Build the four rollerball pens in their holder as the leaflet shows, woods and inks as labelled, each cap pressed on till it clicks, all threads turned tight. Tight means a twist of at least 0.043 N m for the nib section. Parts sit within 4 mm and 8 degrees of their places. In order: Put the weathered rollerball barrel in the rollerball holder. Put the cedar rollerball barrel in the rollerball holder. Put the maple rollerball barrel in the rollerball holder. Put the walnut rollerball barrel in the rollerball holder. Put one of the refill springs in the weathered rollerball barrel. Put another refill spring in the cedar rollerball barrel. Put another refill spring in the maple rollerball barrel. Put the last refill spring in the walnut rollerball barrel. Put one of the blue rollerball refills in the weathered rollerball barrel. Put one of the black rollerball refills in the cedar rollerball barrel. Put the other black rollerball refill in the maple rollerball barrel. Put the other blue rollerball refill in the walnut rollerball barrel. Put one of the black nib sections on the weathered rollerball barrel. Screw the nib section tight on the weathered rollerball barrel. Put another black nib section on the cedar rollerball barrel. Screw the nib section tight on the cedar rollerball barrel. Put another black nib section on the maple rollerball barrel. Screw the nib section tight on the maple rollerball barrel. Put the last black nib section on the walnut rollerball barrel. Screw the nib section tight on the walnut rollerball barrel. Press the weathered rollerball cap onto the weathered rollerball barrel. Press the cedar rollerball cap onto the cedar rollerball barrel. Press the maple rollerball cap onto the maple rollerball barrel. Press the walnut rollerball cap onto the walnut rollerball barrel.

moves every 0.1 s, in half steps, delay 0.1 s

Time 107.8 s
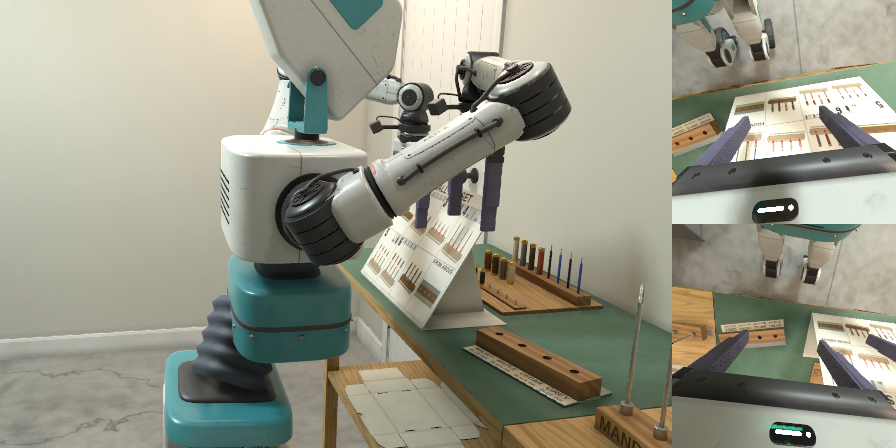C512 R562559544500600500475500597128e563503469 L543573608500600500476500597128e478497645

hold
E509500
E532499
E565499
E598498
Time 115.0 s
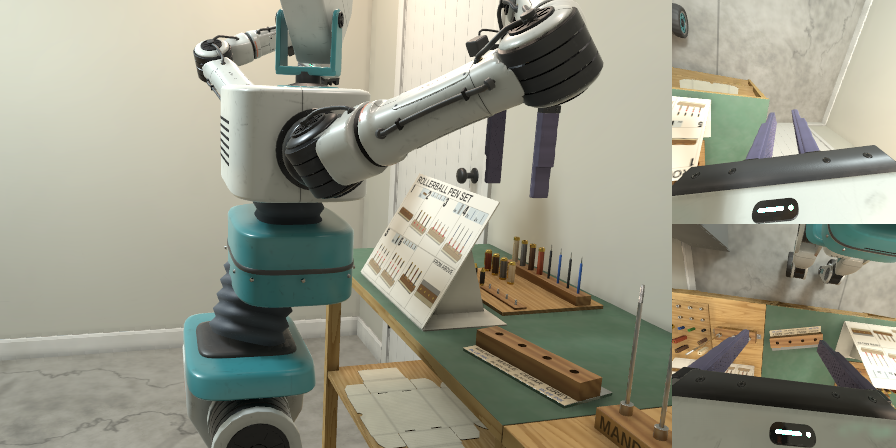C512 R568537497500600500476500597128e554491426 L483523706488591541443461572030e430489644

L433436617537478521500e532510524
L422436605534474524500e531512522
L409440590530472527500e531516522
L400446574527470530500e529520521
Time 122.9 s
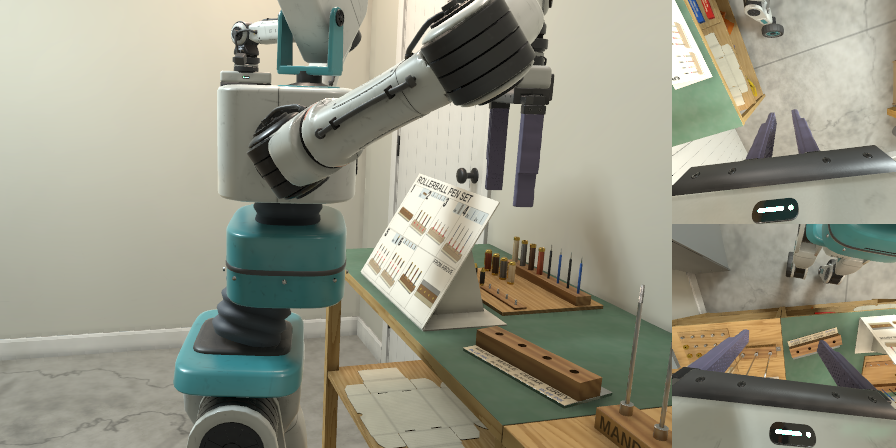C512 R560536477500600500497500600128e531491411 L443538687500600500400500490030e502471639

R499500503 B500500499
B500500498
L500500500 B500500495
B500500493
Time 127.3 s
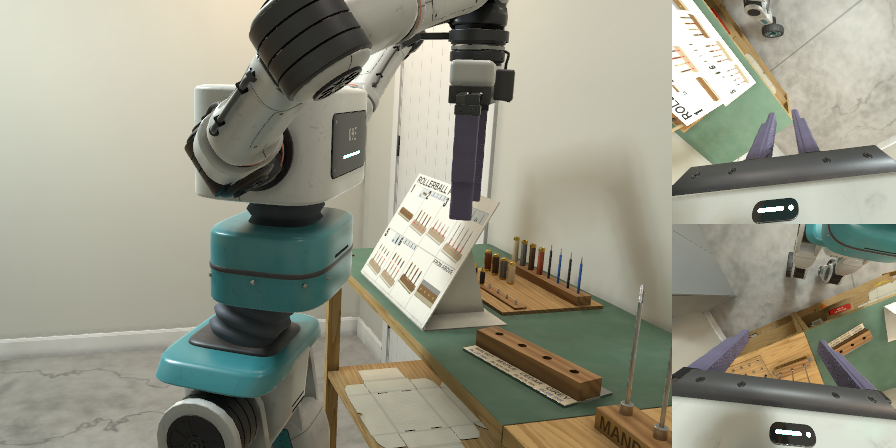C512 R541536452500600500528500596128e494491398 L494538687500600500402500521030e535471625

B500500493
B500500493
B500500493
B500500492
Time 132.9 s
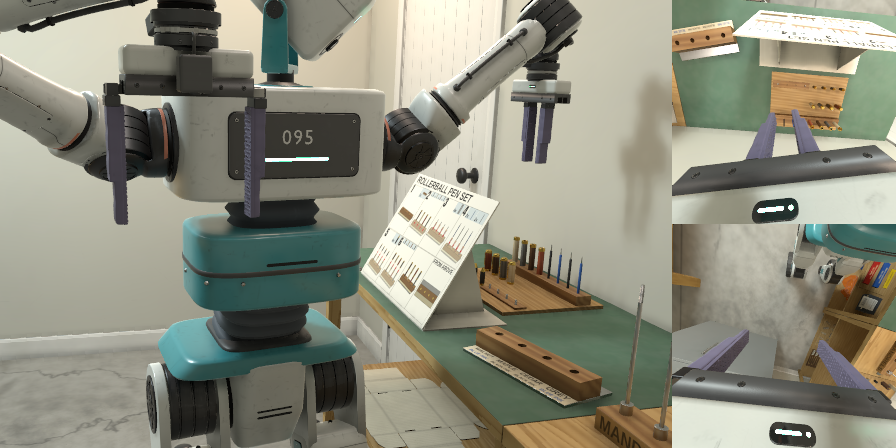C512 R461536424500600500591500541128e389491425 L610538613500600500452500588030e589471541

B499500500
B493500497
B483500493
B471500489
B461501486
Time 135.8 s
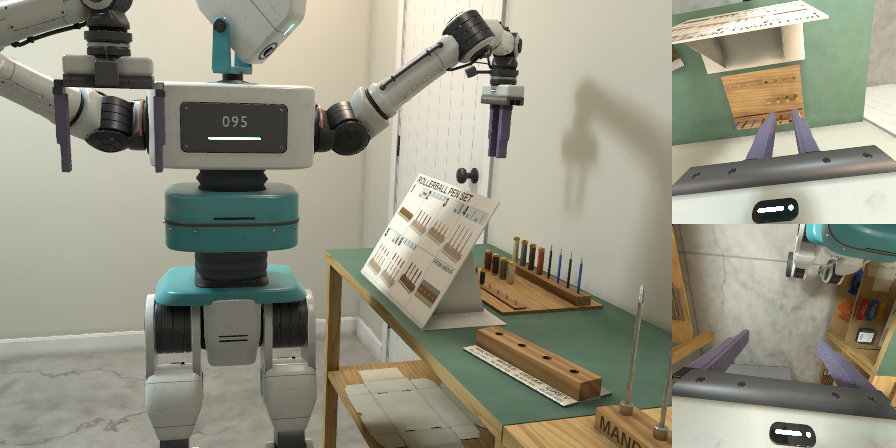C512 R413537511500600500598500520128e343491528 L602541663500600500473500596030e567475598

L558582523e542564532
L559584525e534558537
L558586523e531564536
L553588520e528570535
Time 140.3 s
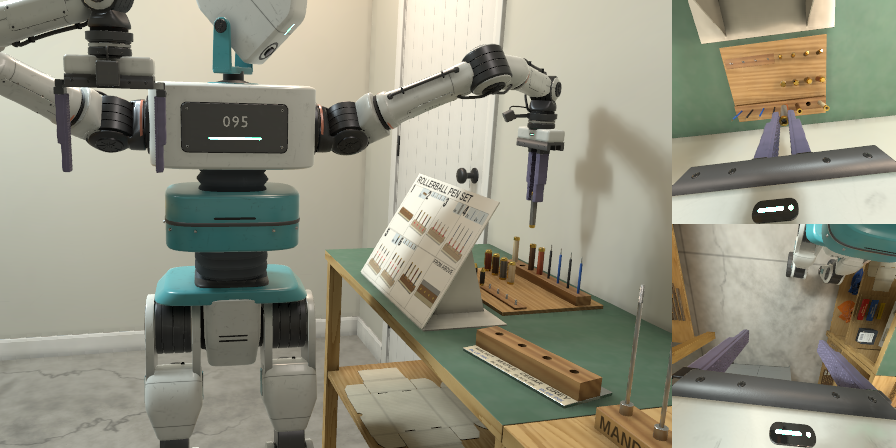C512 R413537511500600500598500520128e343491528 L623566647501600501470500595016e575490592

L483506392
L483504392498496501500
L483504392498496501500
L484506394498496501500
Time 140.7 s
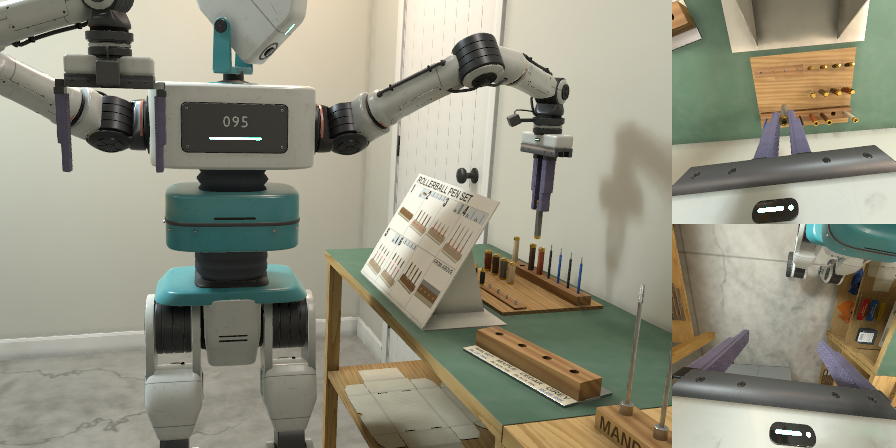C512 R413536511500600500598500520128e343491528 L620568623501600500467500594016e567487574

L484506394498496501500e454498437
L484504394498496501500e451500442
L483504392498496501500e450506445
L483504392500496500500e451510449
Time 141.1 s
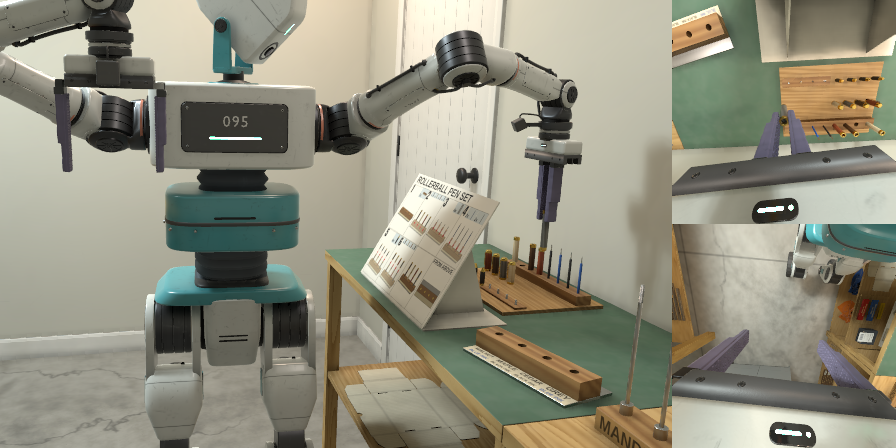C512 R413536511500600500598500520128e343491528 L616569602501600500465500594016e556487559

L484504394501496502500e453512453
L484504394498496501500e454514458
L485504393e456514462
L484504394498498501500e457516466
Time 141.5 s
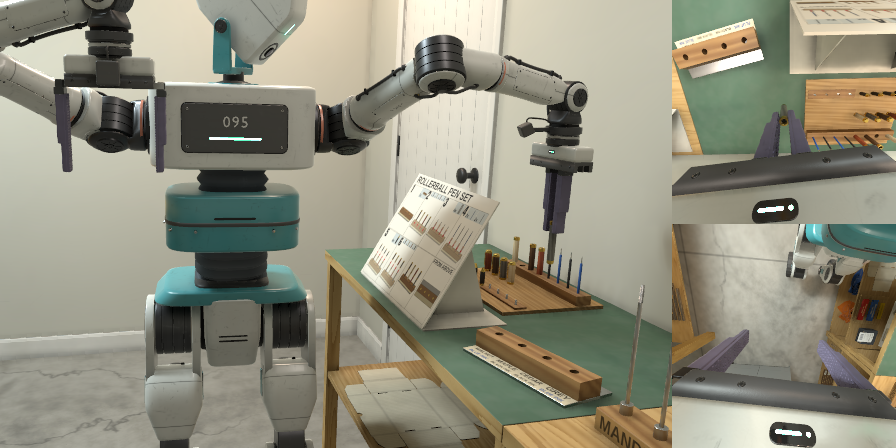C512 R413537511500600500598500520128e343491528 L612570576500600500461500592016e545490548

L484504394500496500500e460518469
L485506391500496500500e464518474
L485504391498496501500e470518479
L484504394498496501500e473518482
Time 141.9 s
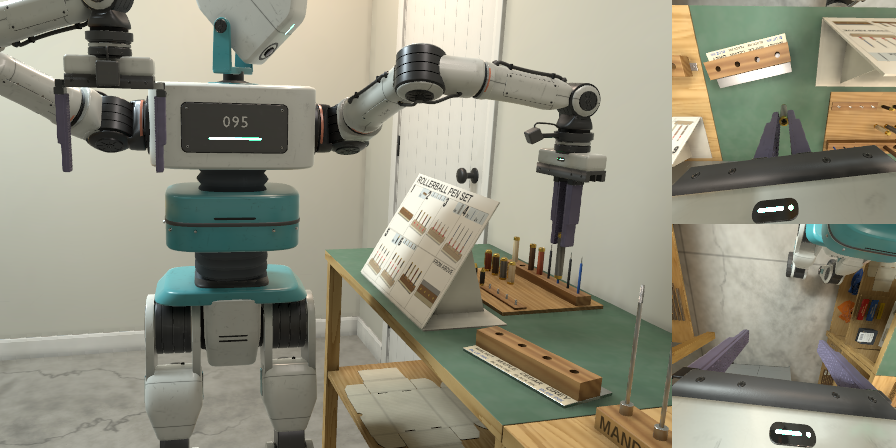C512 R413537511500600500598500520128e343491528 L609571552500600501459499591016e536494541

L484504394498496501500e478518484
L484504394e483520487
L484506394497496499500e490520489
L485506393497496499500e497520492
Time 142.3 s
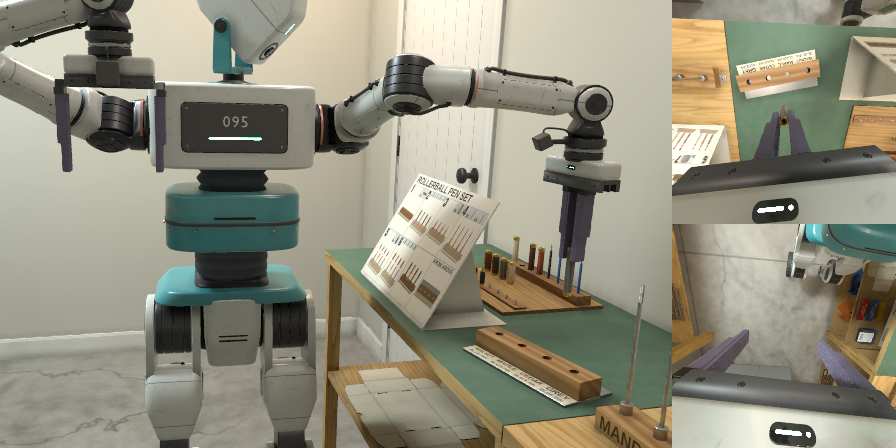C512 R413537511500600500598500520128e343491528 L605572528500600501457499590016e531499537

L484508394498496501500e509524495
L484514400498496501500e514526497
L490526427
L496534457
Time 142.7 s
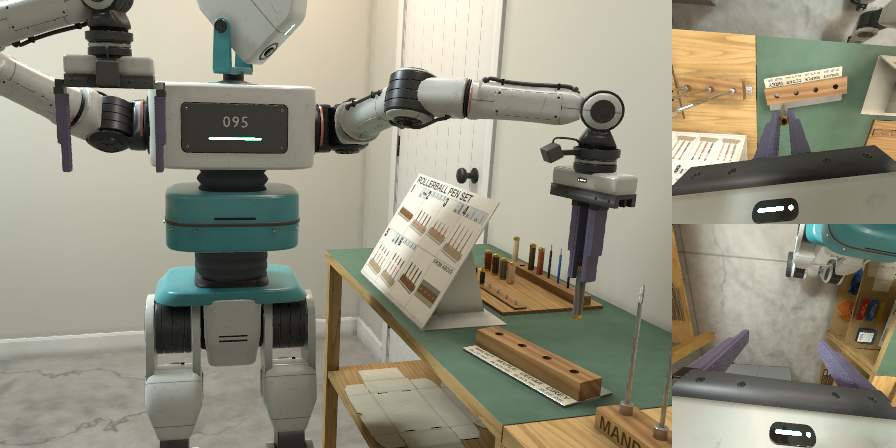C512 R413536511500600500598500520128e343491528 L602574508500600501454499589016e532504536

L500530481
L501520496
L500510500
hold
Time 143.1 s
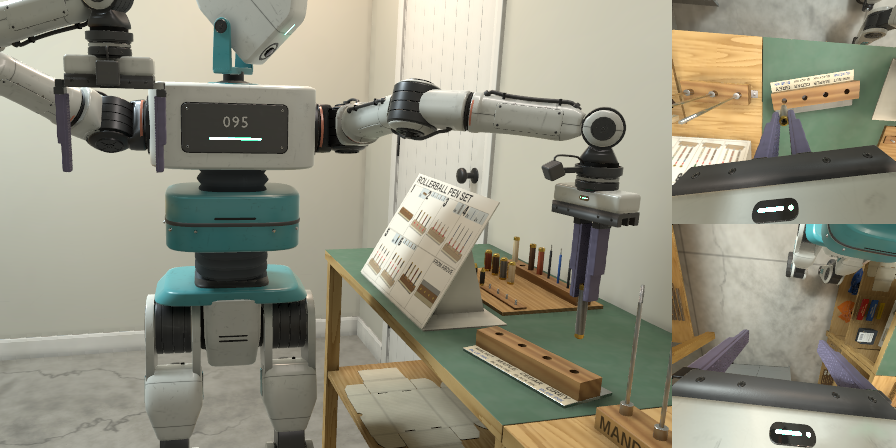C512 R413536511500600500598500520128e343491528 L601580502500600500454500589016e534509535

hold
hold
L500520500
L498540501
L499552503
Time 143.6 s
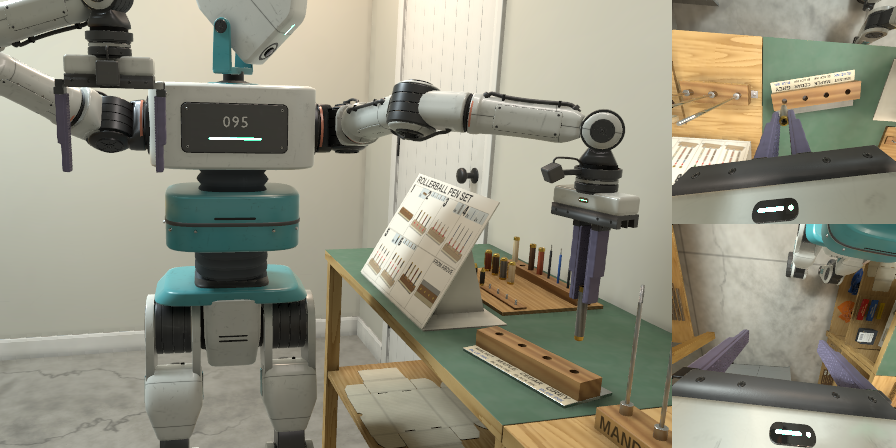C512 R413536511500600500598500520128e343491528 L601581502500600500454500589016e533510535

L500552500
L500542500
L502532499
L500532500e506510500
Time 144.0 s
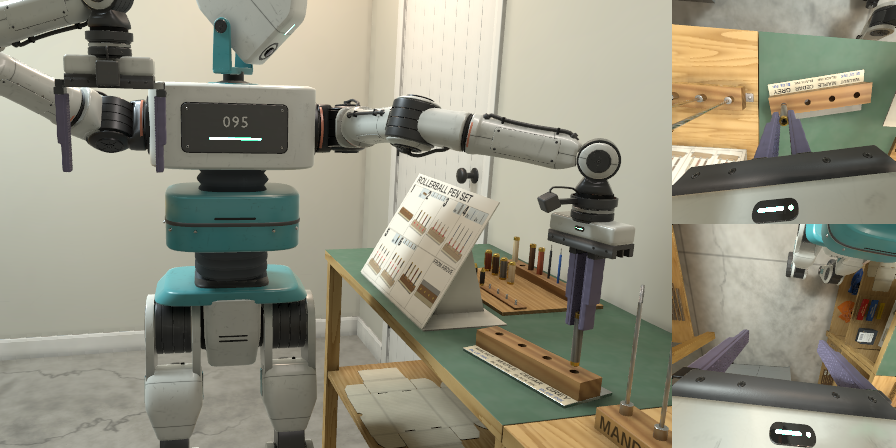C512 R413536511500600500598500520128e343491528 L601592502500600500454500589016e533516534

L500536500
L500534500
L500530500500500500514
L500518500
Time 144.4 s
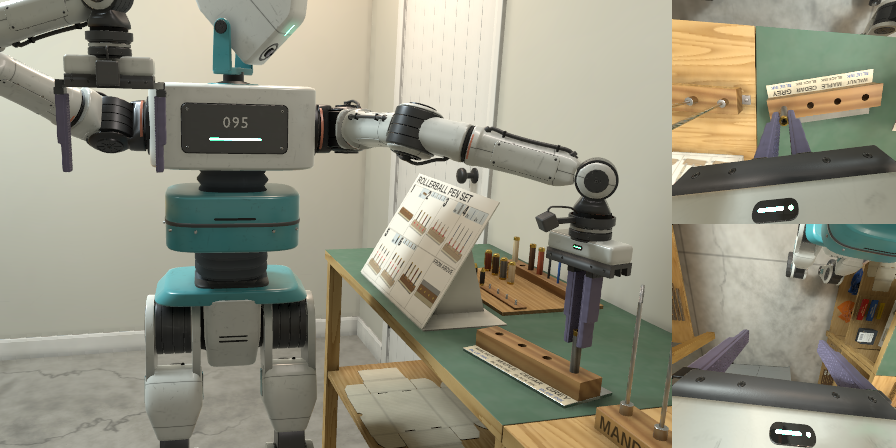C512 R413536511500600500598500520128e343491528 L601600502500600500454500589016e534519534

hold
hold
hold
hold
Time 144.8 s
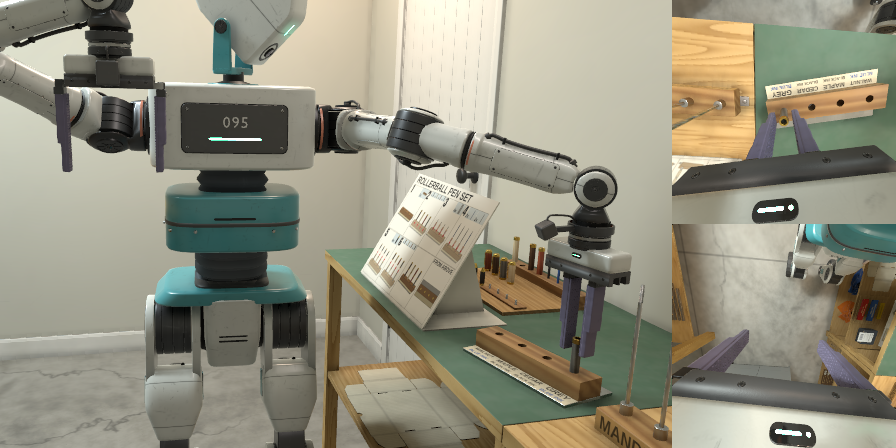C512 R413536511500600500598500520128e343491528 L601603502500600500454500589030e534520534

L500488500
L500476500
L500464500
L500456506
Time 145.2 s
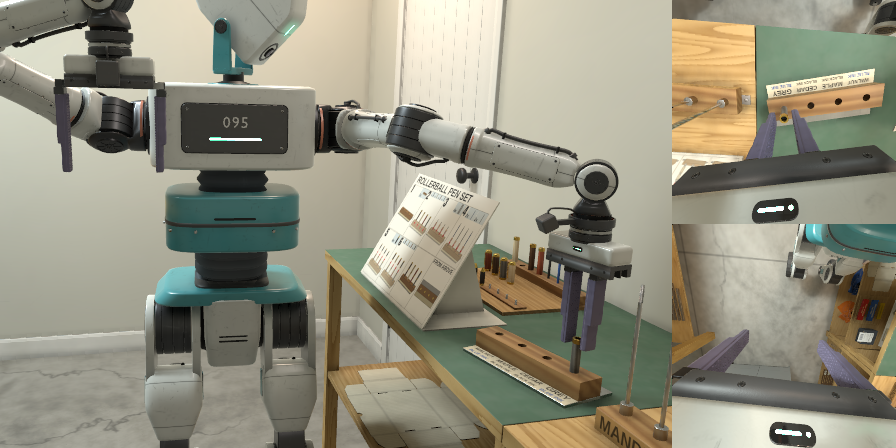C512 R413536511500600500598500520128e343491528 L601600502500600500454500589030e534519534

L507448534
L513446565e488454502
L519458589500502500500e495456504
L521476601502506499500e499470504
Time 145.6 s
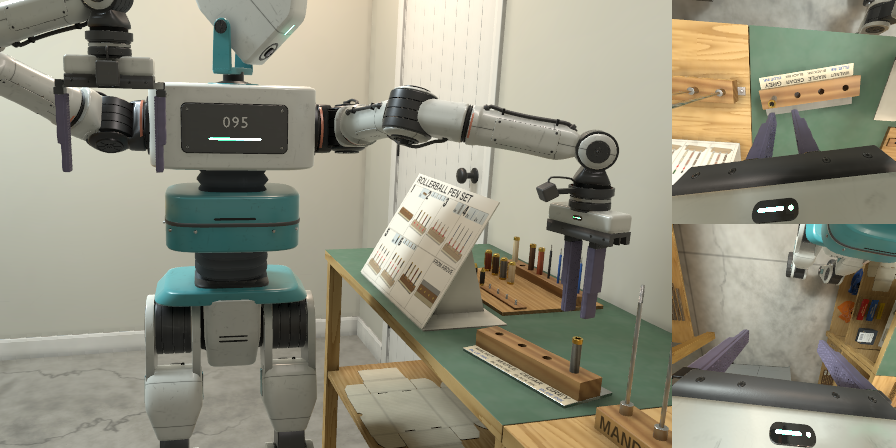C512 R413536511500600500598500520128e343491528 L603588512500600499454501589030e532511534

L522488604502506499500e506478506
L522492604502504499500e516480509
L523496606503504501500e524478515
L523496606503504501500
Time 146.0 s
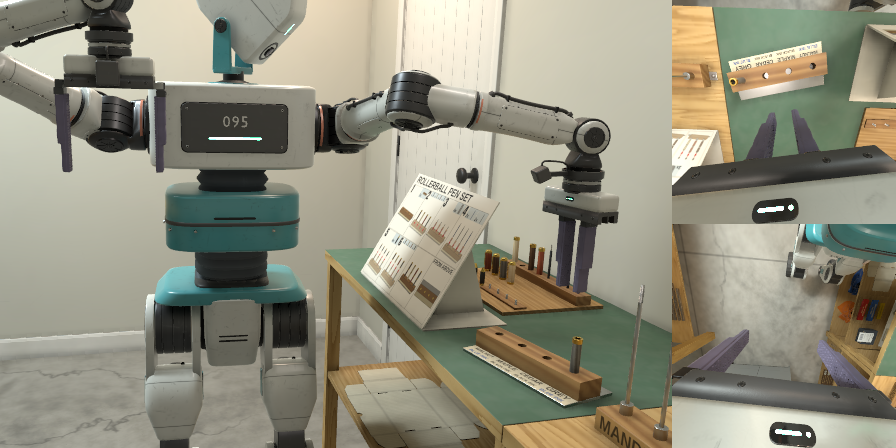C512 R413536511500600500598500520128e343491528 L607585532500600499457501590030e533505535

L523496606500504500500
L522494604500504500500
L522494604502504499500
L523494606502504499500e544484532
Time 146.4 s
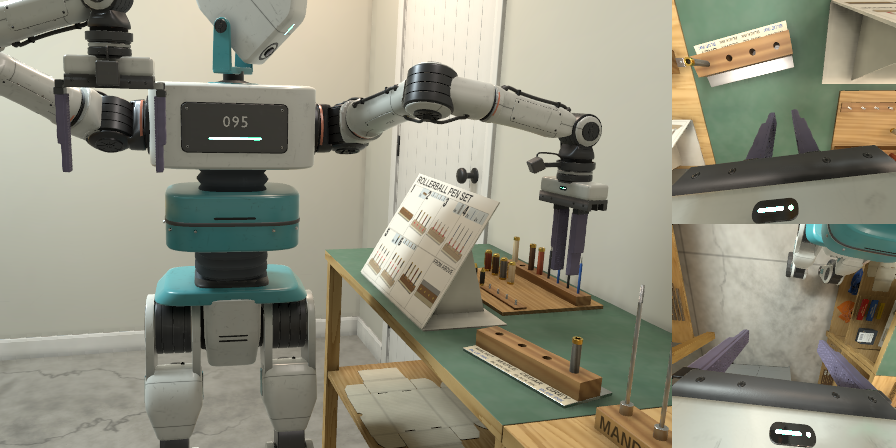C512 R413537511500600500598500520128e343491528 L613584558500600499461501592030e540501540

L523494606502504499500e548482537
L520494605503504501500e551488540
L522494604502504499500
L522496604500504500500
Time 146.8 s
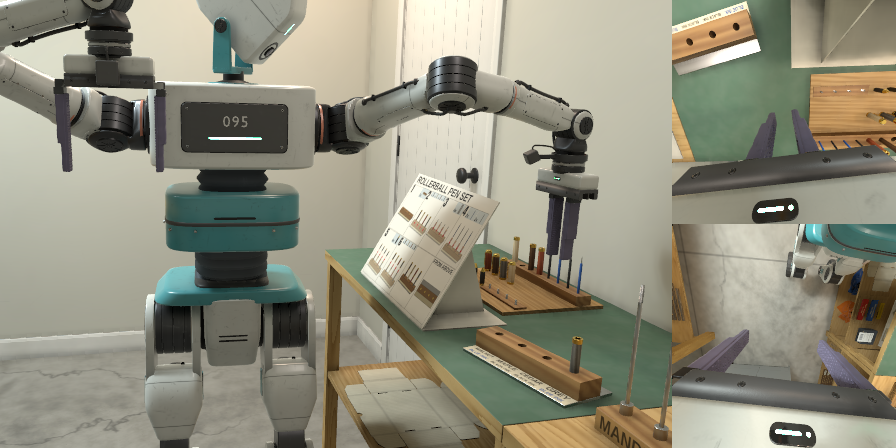C512 R413536511500600500598500520128e343491528 L617583579500600500463500593030e551498548

L523496606500504500500
L523494606502504499500
L522494604502504499500e548496562
L522494604502504499500e548496568
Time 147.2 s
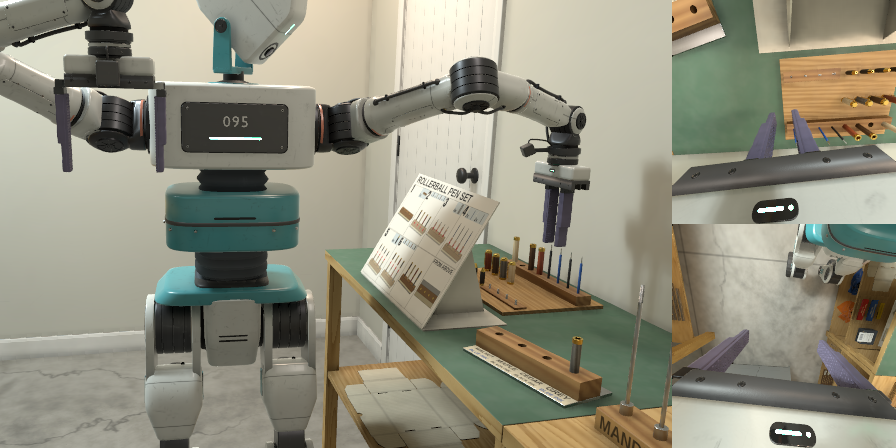C512 R413536511500600500598500520128e343491528 L623582605500600500467500594030e563498559

L523496606500504500500
L523496606500504500500
L522496604501506497500
L522498604501506497500
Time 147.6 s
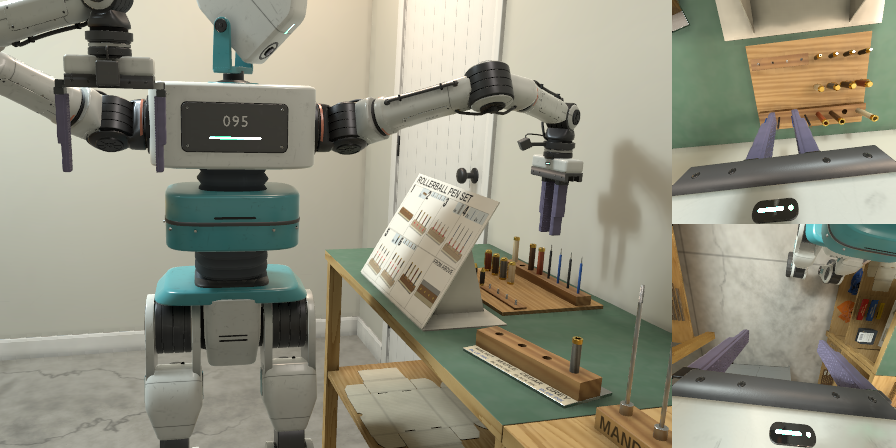C512 R413536511500600500598500520128e343491528 L628581629499600500470500595030e574499576

L522508602502504499500
L522520596502504499500
L516532568499502498500e516522566
L508538537
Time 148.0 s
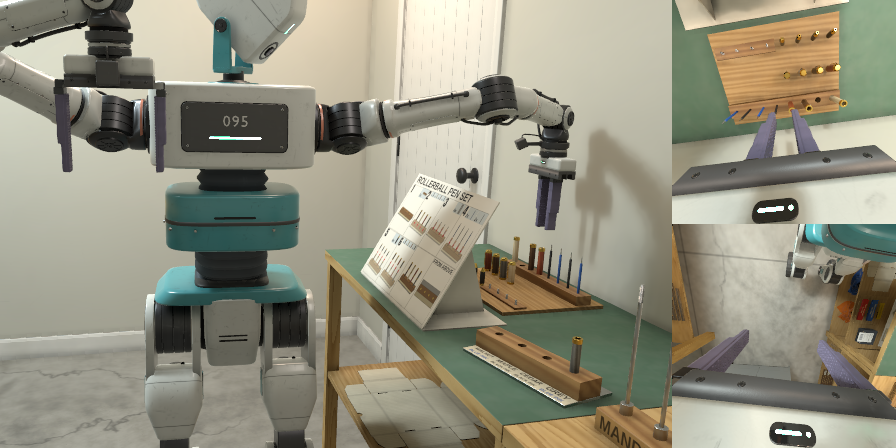C512 R413536511500600500598500520128e343491528 L632584650499600500474500596030e581505594

L505530515
L503518503
L502510499
L500506500
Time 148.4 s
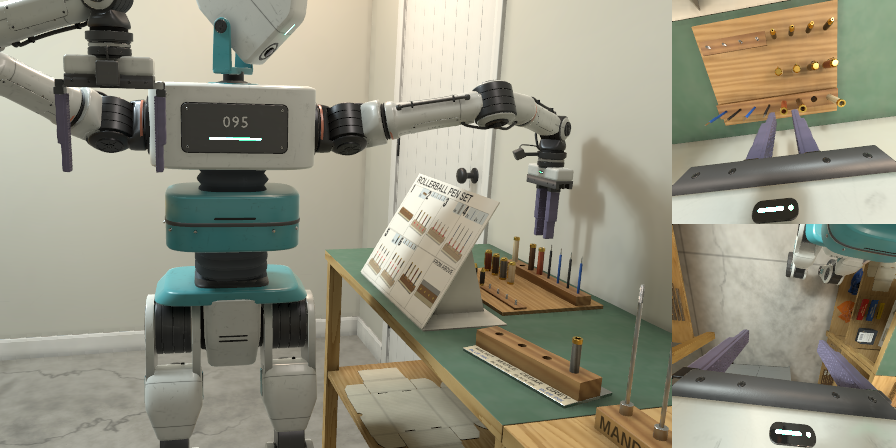C512 R413536511500600500598500520128e343491528 L633589653500600499473500596030e582507600

hold
hold
hold
hold
L499516498
